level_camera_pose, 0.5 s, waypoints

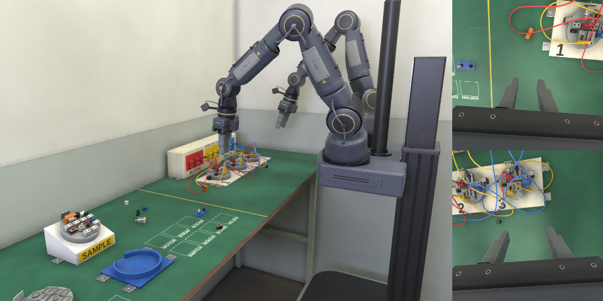R 256 301 1678, -30 95 7, 49 9 87, 60. L -11 311 1260, -8 100 4, 49 0 87, 30. Base. Camera 483, 0 24 97, 100 1 0
R564575670470595507549509587060 L497578565492600504549500587030 B500500500

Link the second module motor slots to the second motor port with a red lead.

R564575670471595507549509586060
